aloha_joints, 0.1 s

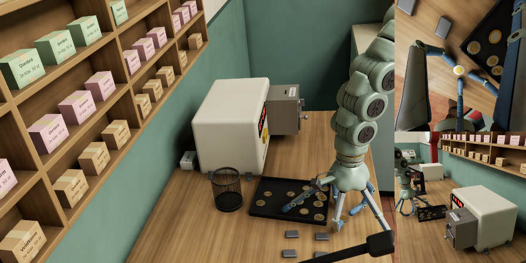R joints -27 21 -7 18 6 14 144, 472 295 -15, 5 -1 -100, -31 -95 0, 36, tips 0 -24 165, 139 -45 165, 14 20 165, -14 19 165, -135 -44 168. Torso joints 241. Camera 520 1064 717, 31 -82 -49, -95 -27 -16
[-0.479, 0.362, -0.127, 0.322, 0.109, 0.243, 2.511, 0.20, 0.000, -0.024, 0.165, 0.139, -0.045, 0.165, 0.014, 0.020, 0.165, -0.014, 0.019, 0.165, -0.135, -0.044, 0.168, 0.241]

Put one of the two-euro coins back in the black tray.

[-0.479, 0.363, -0.127, 0.322, 0.109, 0.241, 2.510, 0.20, 0.000, -0.024, 0.165, 0.138, -0.045, 0.165, 0.015, 0.019, 0.166, -0.014, 0.020, 0.165, -0.139, -0.045, 0.165, 0.241]
